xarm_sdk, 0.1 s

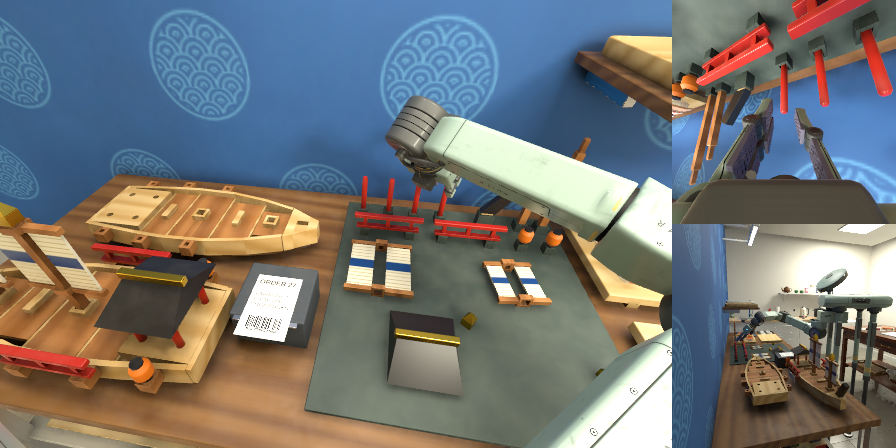R 833 116 134, 70 -13 -71, 18 98 0, 28. Base. Head 29 40. Camera 231 41 497, 67 37 -65, 48 -88 0
arm.set_servo_cartesian([832.8, 115.7, 134.3, 179.8, 45.1, 169.4])
arm.set_gripper_position(196)
base.move(0.0, 0.0, 0.0)
head.move(28.7, 40.2)

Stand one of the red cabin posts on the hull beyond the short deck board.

arm.set_servo_cartesian([839.1, 114.6, 128.3, 179.8, 45.1, 169.5])
base.move(0.0, -0.1, 0.0)
head.move(28.7, 40.1)
